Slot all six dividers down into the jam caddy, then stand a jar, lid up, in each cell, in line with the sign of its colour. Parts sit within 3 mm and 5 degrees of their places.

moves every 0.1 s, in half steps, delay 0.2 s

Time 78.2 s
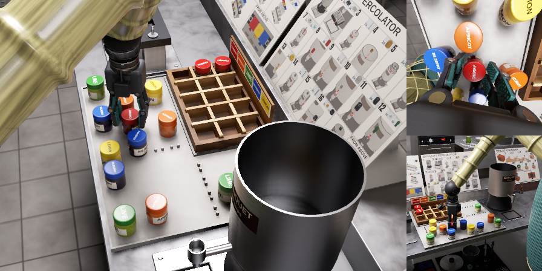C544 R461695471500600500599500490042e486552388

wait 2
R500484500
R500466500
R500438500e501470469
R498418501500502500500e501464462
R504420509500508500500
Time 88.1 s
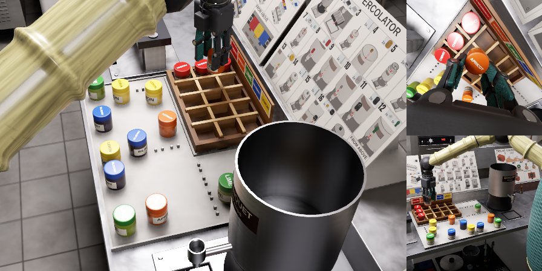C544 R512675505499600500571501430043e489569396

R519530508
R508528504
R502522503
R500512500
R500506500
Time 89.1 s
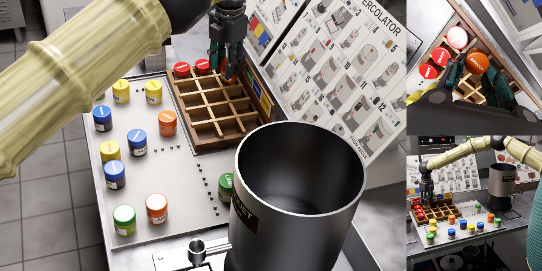C544 R518684507500600500571500430043e490577400

hold
R501504502
R501512502
R498524501
R500530500
R500530500e505520504
R500528500e507520502
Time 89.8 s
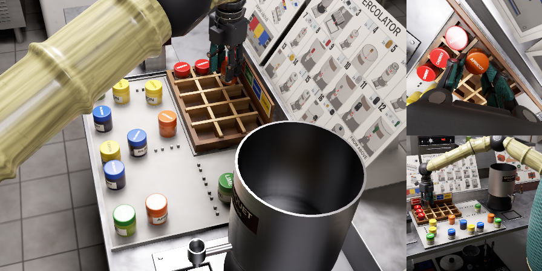C544 R518688507500600500571500430043e490580401

R500520500
R500508500
hold
hold
R500502500500500500510
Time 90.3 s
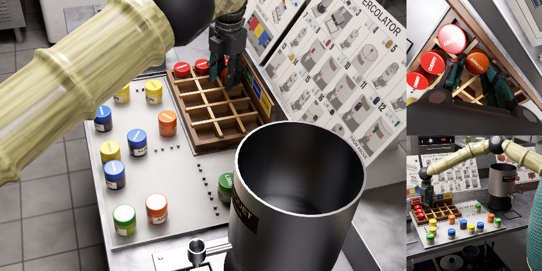C544 R518693507500600500571500430043e491583401

R499502498500500500504
hold
R500498500
hold
hold
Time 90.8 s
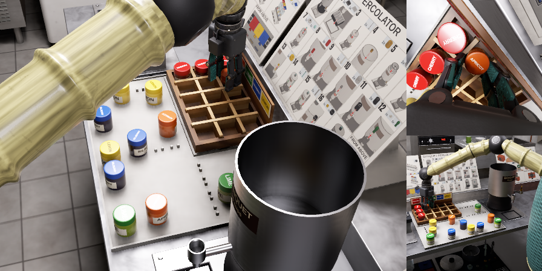C544 R518693507500600500571500430047e491583401

R500492500
R500480500
R497462500
R496446498
R490450490500500500507
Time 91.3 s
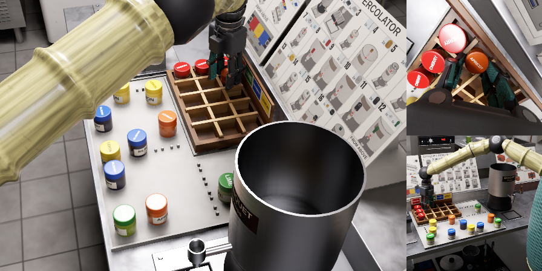C544 R518690507500600500571500430047e490580401

R478470477500498500500
R463488461500494500500e509458466
R449496443500490500500
R437498430498488501500
R432498426498488501500
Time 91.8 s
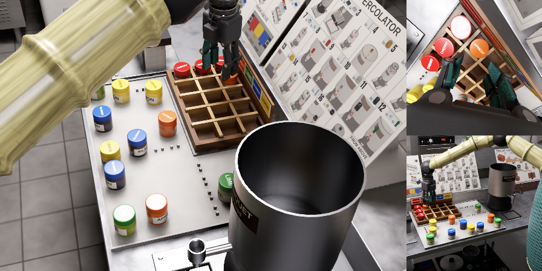C544 R512682501500600501573500432054e491567393

R431500425498488501500e502444456
R432502423498488501500e502450456
R435504427498488501500e497454462
R437506433498490501500e494462469
R445510441498492501500e495470476
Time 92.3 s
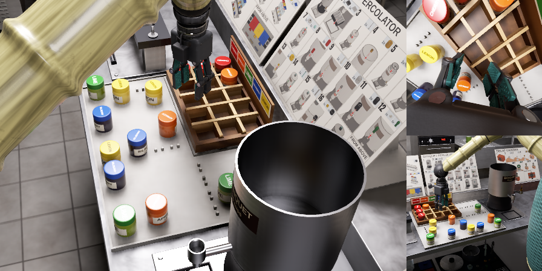C544 R493682480501600501581500441054e490551382

R457518453498492501500e495482486
R470520467500494503500e496492495
R481520482
R490514490498498501500
R496510495
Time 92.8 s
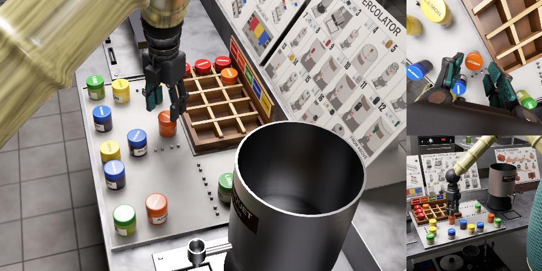C544 R482686467500600501584500446054e488546378

R499504498
hold
hold
R500500500
hold
hold
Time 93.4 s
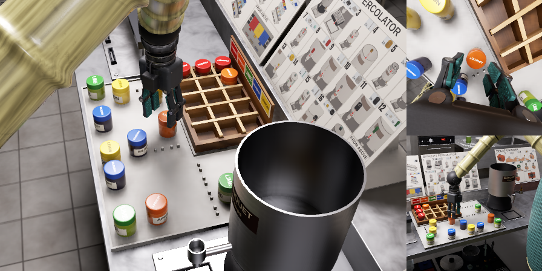C544 R481688466500600500585500447054e488546379

hold
R500512500
R501524502
R501532502
R501532502e505520514
R500520500e505514506
Re501504502
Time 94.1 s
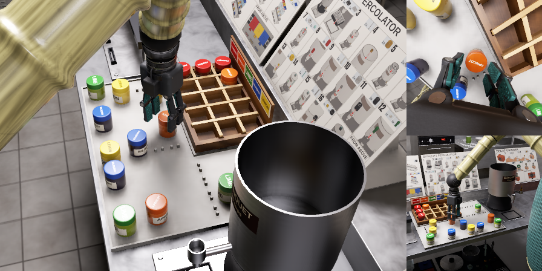C544 R481693466500600500585500447054e489550382

hold
R498498501500500500480
R500500500
hold
hold
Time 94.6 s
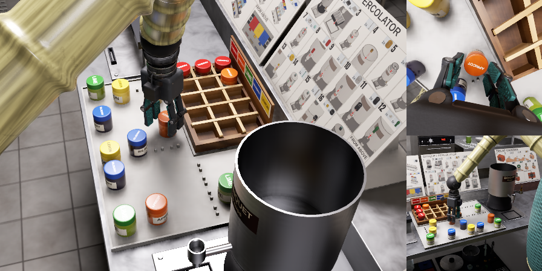C544 R481695466500600500585500447043e489551382

hold
hold
R500484500
R500464500
R502436506e497470472
R509416516e499468468
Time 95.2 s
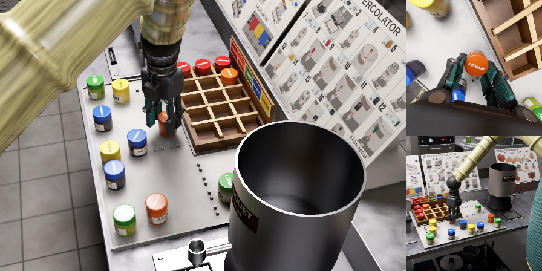C544 R481691466500600500585500447042e489549380

R525426536e502486483
R539450558500500500500e505512506
R552478579e507538530
R556494588e508552544
R559500588e506558551
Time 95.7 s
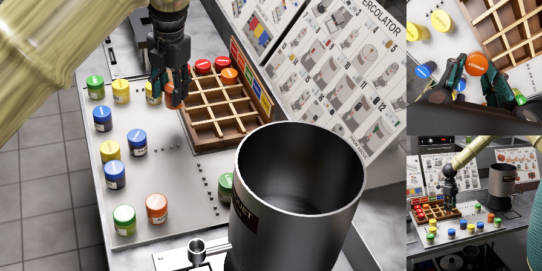C544 R489675479499600500585501447042e490549379

R555502583e500556550
R547508572e498556547
R539514558e496550541
R529522541e496540531
R518526527e500534523
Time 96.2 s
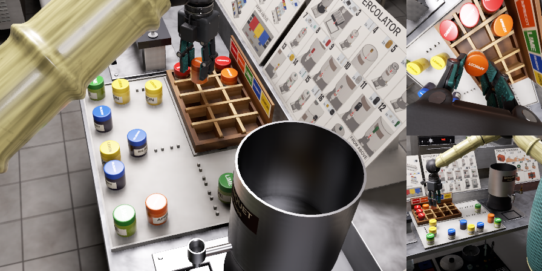C544 R503677499499600500585501447042e490565392

R508526514
R504522505
R501514502
R500506500
hold
